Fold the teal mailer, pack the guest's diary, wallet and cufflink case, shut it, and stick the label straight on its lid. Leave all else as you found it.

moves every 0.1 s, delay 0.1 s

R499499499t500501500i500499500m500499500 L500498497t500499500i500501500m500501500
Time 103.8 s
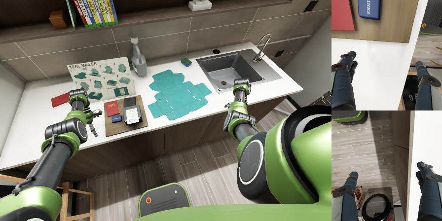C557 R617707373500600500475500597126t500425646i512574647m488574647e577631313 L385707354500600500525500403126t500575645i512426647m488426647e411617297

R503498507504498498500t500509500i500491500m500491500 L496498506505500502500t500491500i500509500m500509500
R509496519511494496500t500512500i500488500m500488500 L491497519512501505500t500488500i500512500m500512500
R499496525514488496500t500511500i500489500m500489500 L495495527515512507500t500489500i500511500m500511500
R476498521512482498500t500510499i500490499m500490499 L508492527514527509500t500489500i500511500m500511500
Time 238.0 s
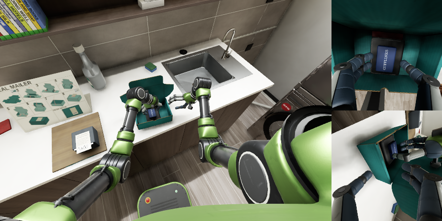C557 R514683378418557501443418501066t500458646i512542647m488541647e549650291 L478690371496599513596500528061t500539645i512462647m488460646e450644274

hold
Lm500501500
hold
hold
R499503496500494502500t500505500i500495500m500495500 L486490489504502500500t500498500i500502499m500501500
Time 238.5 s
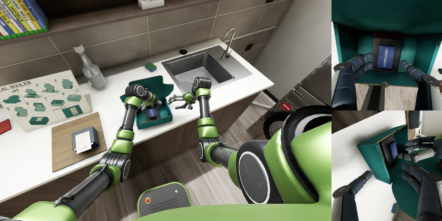C557 R514683378418557501443418501066t500458646i512542647m488541647e549650291 L478686372496599513596500528060t500539645i512462647m488462647e450644275

R498507494500488503500 L472481480507504501500t500493500i500506499m500506500
R497510493500484505500t500505500i500495500m500495500 L457475474511507502500t500498500i500502499m500502500
R497510493500484505500t500502500i500498500m500498500 L450473475513509502500t500492499i500507499m500507499
R497510493499484505500t500508498i500494499m500494499 L445474480515512503500t500501500i500500501m500501500
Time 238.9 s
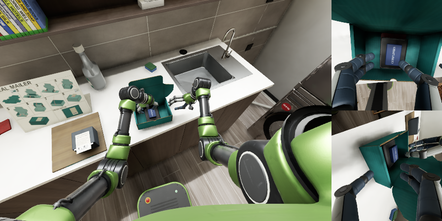C557 R513685376417555494445417496059t500462646i512538647m488538647e549649293 L472682368496598518597499525053t500535645i512465646m488464647e446648268

R497511494499485504500t500503500i500498500m500498500 L443476487518514503500
R498513496500490502500t500507499i500494499m500494499 L442479496522517504500i500497501
R499515498500495501500t500497501i500501501m500501501 L442483505526519505500
R500515498i500501500 L446488515530521505500
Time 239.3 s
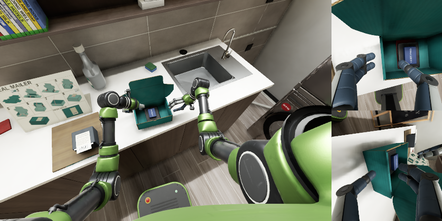C557 R513690374417550477452413487049t500468645i512533646m488533646e550647298 L451673363498591541600499508052t500535645i512466647m488466646e440652258

R500514499 L454493523532522506500
R500514499i500501500m500501500 L469498530532522506500
R500514499 L485501534529521506500
R500510499 L505502531522516504500
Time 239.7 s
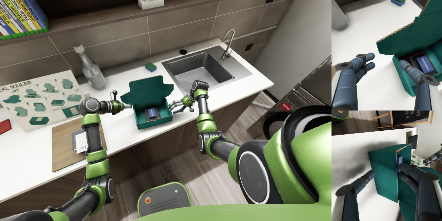C557 R513694374417550475452413486052t500465646i512534646m488534647e550646299 L437669370506574566599504486053t500535645i512465647m488466647e435653255

L519503525513507503500
Ri500495500m500495500 L523502514506491502500
Ri500493500m500493500 L520501505502476501500
Ri500491500m500491500 L515500495501465500500
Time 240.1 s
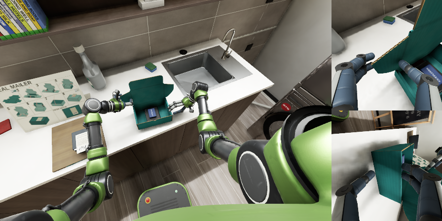C557 R513697375416549476453413486059t500465646i512540647m488540647e550646299 L439670381513557581596514474053t500536645i512465647m488466647e435652257

Ri500490500m500490499 L512499490501463500500
Ri500489500m500489499 L515499485501467500500
Ri500489499m500488499 L520498483501475500500
Ri500488499m500488499 L526499480501489499500
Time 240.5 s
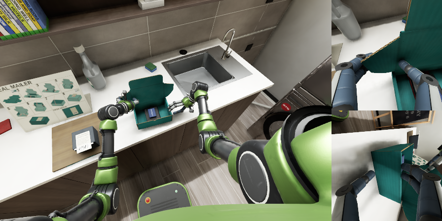C557 R513697375416549476453413486057t500465646i512539647m488539647e550646300 L443670379480556580598515514054t500536645i512465647m488464647e441656248

Ri500488499m500487499 L531500479501501499500i500501499
Ri500488499 L532506480500507500500i500502499
Ri500487499m500487499 L532511484m500504499
Ri500486499m500486499 L533513491m500505499
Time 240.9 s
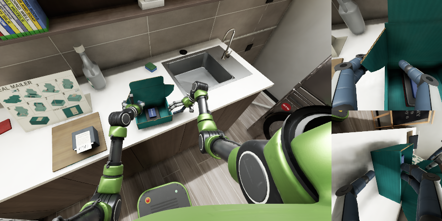C557 R513696375416549476453413486056t500465646i512538647m488538647e550646300 L451670373474556579597514522055t500536645i512465647m488463647e443657241

Rm500486498 L534513499i500502500
Ri500486499m500486498 L533508510m500504500
Ri500486498m500485498 L529503520i500505500m500501500
L521501526i500506500m500499501
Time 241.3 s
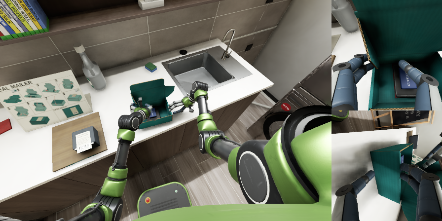C557 R513696375416549476453413486055t500465646i512537647m488537647e550646301 L462674371476556580597515519055t500536645i512462647m488467646e445657240

Ri500485498m500485498 L514500528i500507500
L507500527i500507499m500498500
Ri500485498m500484498 L504499524i500507499m500499500
Ri500484498 L501499517
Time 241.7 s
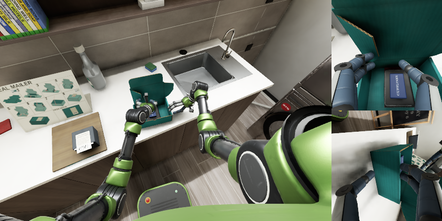C557 R513696375416549476453413486055t500465646i512536647m488536647e550646300 L469675379476556579597515519054t500536645i512464647m488466647e447655249

Li500504500
hold
Rm500484497
Ri500484497 Li500501500
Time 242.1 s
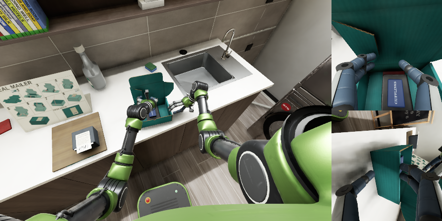C557 R513696375416549476453413486054t500465646i512536647m488536647e550646300 L470675384476556579597515519052t500536645i512468646m488466647e448654253

Rm500484497 Li500500501
Ri500484497m500484497 Li500499500
Li500498500
L501501501
Li500497500
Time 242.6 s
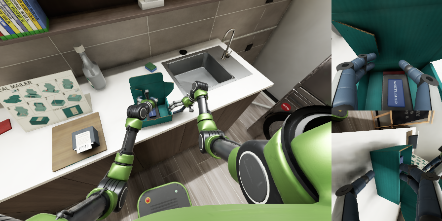C557 R513696375416549476453413486053t500465646i512535646m488535646e550646301 L470675384476556579597515519052t500536645i512469646m488466647e448654253

Li500497501
L500500500i500497501
Ri500484498
Rm500484498
L497500491i500498500
L491500474
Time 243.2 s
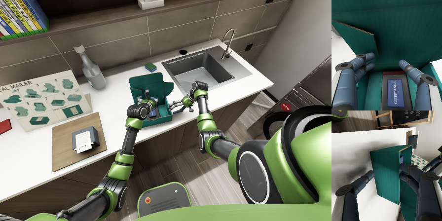C557 R512696375416549476453413486053t500465646i512535646m488535646e550646301 L470675384476556579597515519053t500536645i512466647m488466647e448654253

L483500461
Ri500483497 L474498458
L466493470
R500507497500500498500 L460485489i500501500
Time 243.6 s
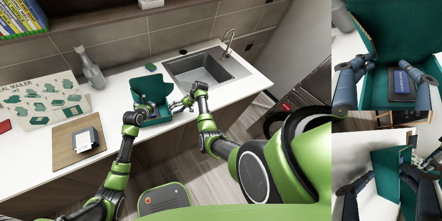C557 R512696375416549476453413486053t500465646i512535647m488535647e550646300 L465675374476556579597515519054t500536645i512464647m488466647e445657243

R500502498 L464485500502506503500
R500492498 L475494500506516509500
R504485499499505499500 L485504493509526516500
R511483500497513501500 L490509487512532519500
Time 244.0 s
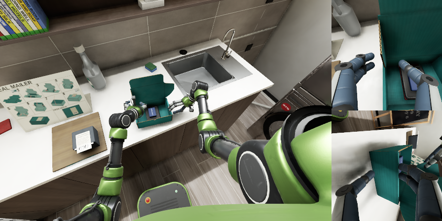C557 R512695375416549476453413486050t500465646i512532646m488532647e550646300 L453671371480553582598517512053t500536645i512465647m488466647e443657239

R518484502495521504500i500493499m500493499 L491508485513534521500
R521484503493525506500i500506501m500505501 L490508484514536521500
R521483504492527506500i500513502m500512502 L488507486514536522500
R520481506490527507500i500513502m500513502 L487508487514537522500
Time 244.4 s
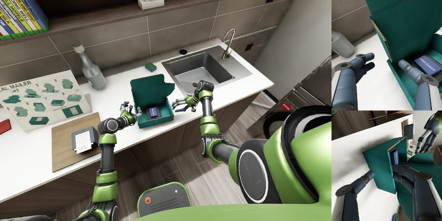C557 R517689376411545491454411500039t500464646i512520644m488521645e552649295 L450674367504538592589540479053t500536645i512465647m488466647e441658234

R519480508489527507500i500509501m500509501 L487509488513536521500
R518479510488527508500m500505500 L488508489513536521500
R516478510488526508500 L491508490512535521500
R513478510487526508500 L493508492512534521500
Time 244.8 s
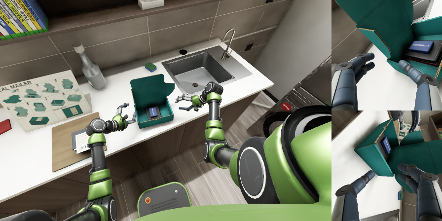C557 R524683379409538515466409524051t500464646i512533646m488533647e555651290 L446677363536528589561565455053t500536645i512465647m488466647e439657238

R510479511486525508500 L495509493512533520500
R506480513485524509500 L497509494512533519500
R503481514484524509500 L498510495512532519500
R500483515483523509500 L500510497511531519500
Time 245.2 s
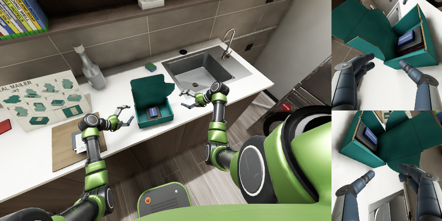C557 R528676383413534535483412544052t500464646i512534646m488534647e556651288 L445679360559527576528581449053t500536645i512465647m488466647e435655247

R497486515483523509500 L502511498511530519500
R493488516482522510500 L504511499510530518500
R490490517481522510500 L505511498510529517500
R487492517480521510500 L505511498510528517500
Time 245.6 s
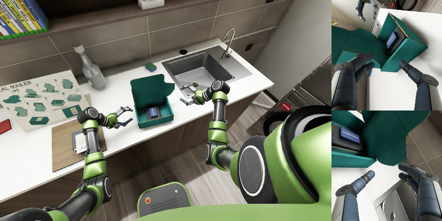C557 R528671389421534551507422562052t500464646i512534646m488534647e556651288 L446683359577534554491590457053t500536645i512465647m488466647e432653256

R484495516479520509500 L505510498510526516500
R482497515479519509500 L503510498509525515500
R479499514479518509500 L502511498507520512500
R476500513479518509500 L501514498505512508500
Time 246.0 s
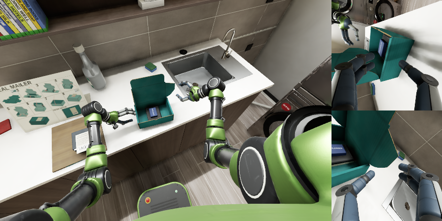C557 R523669396432540562535444575052t500464646i512534646m488534647e555650290 L448688358584546529459589479053t500536645i512465647m488466647e432650262

R474502511478517509500 L501516498
R473502508478515509500 L500516498
R472502504480513508500 L500515499500500500500
R473502500483511506500 L500515499
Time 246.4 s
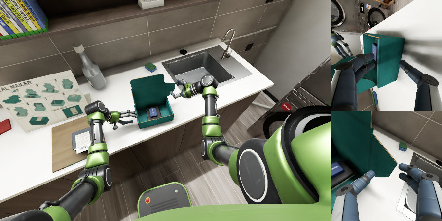C557 R515669401440549563556469577052t500464646i512534646m488534647e552649294 L448693358584550522451586487053t500536645i512465647m488466647e432650264

R476502496488515505500 L500512499
R482501493493525503500
R488500489497534501500 Li500505500m500504500
R493498486500539500500 Lm500507500
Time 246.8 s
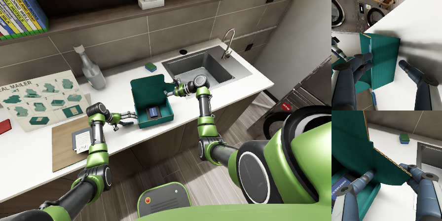C557 R506670401449556565571485569052t500464646i512534646m488534647e549650291 L448697358584549522452587488058t500536645i512460647m488461647e432649264

R494498482501535500500 Li500508499
R492497477501528501500 Li500509499m500509499
R490497472501516501500 Li500510499m500510499
R487498467501503500500i500498501 Li500510499m500510499
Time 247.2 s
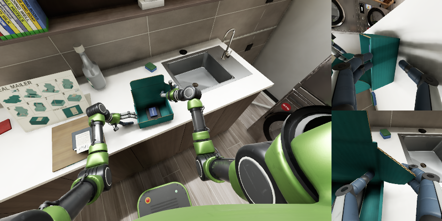C557 R505670397479557580593486534054t500464646i512536646m488535647e546655275 L447697358584549522452587488058t500536645i512461647m488461647e432649265

R485502466501495499500 Li500511499m500511499
R483508467501494499500i500497501m500498500 Li500512499
R480512472i500498500 Li500512499m500512499
R475513477m500496500 Li500513499
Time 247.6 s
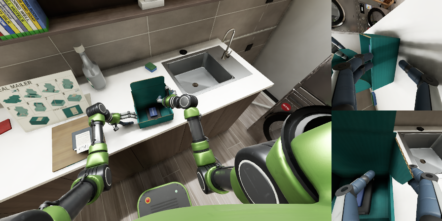C557 R501670387481556581593486533054t500464646i512535647m488537647e547657265 L448697358584549522453587488057t500536645i512462646m488462646e432649265

R469510486i500496499 Li500513499m500513499
R465506497m500499500 Li500513499
R466503507i500494499m500501500 Li500514499m500513500
R471501514i500494499 Lm500513500
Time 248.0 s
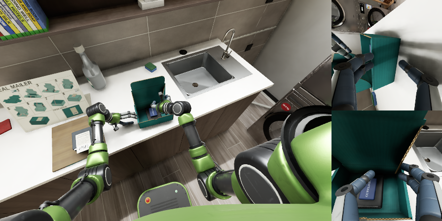C557 R491674380479556580593485534054t500464646i512538647m488533647e546658262 L448697359584549522453587488056t500536645i512463647m488463646e432649265

R477500517i500494499 Lm500514499
R482500519i500494499 Li500514498
R486500516i500495499 Li500515498m500515498
R492500510
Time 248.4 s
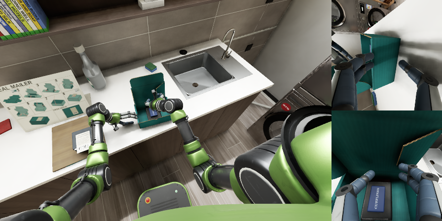C557 R482675385480556580593485534053t500464646i512534646m488534647e543657269 L448696359584549522453587488055t500536645i512464647m488463647e432649265

hold
Lm500515497
Ri500499500 Li500515497
Li500516497m500515497
R508499494i500501501 Lm500515497
